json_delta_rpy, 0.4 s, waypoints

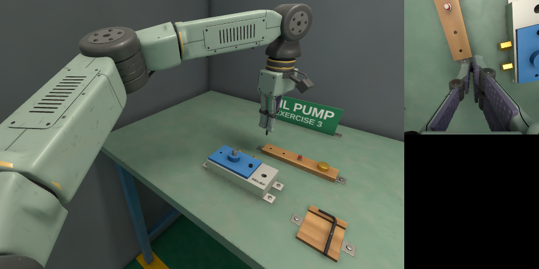R 734 -301 108, 1 0 -100, -69 72 -1, 4. Camera 221 -183 373, 85 12 -52, 13 -99 -1

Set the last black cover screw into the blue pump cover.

{"arm": {"position": {"x": -55.5, "y": 103.4, "z": 8.5}, "rotation": {"roll": -0.2, "pitch": 0.5, "yaw": 24.0}, "grip": 0.00}}
